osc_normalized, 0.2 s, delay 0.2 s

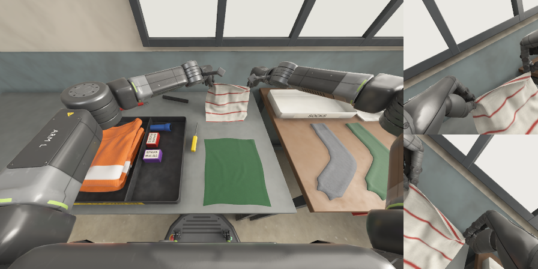R 705 -249 163, 36 5 -93, 92 13 36, 0, tips 15 42 124, 26 50 126, 5 42 122, -10 43 56, -22 42 51. L 705 -50 171, 31 -31 -90, -92 13 -36, 0, tips 15 -43 124, 22 -50 126, 4 -47 125, -13 -47 122, -27 -49 109. Base. Head 0 50. Camera 96 -1 560, 60 0 -80, 0 -100 0

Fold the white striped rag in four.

[0.000, 0.000, 0.000, 0.000, 0.000, 0.000, 0.99, 0.000, 0.000, 0.000, 0.000, 0.000, 0.000, 0.000, 0.000, 0.000, 0.000, 0.000, 0.000, 0.000, 0.000, 0.000, 0.003, 0.002, 0.007, 0.000, 0.000, 0.000, 1.00, 0.000, 0.000, 0.000, 0.000, 0.000, 0.000, 0.000, 0.000, 0.000, 0.000, 0.000, 0.000, 0.000, 0.000, 0.000, 0.000, 0.000, 0.000, 0.000, 0.000]
